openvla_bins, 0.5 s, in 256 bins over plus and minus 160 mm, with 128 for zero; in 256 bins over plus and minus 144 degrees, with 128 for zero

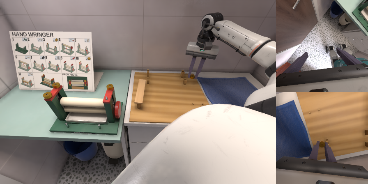R 295 -88 669, 1 74 67, -91 -28 31, 24. L -388 195 20, 0 74 67, 67 -50 55, 128. Base. Head -48 42. Camera 1335, 0 -74 -67

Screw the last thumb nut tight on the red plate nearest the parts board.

60 140 83 128 112 114 23 128 128 128 128 128 128 255 128 128 128 128 128
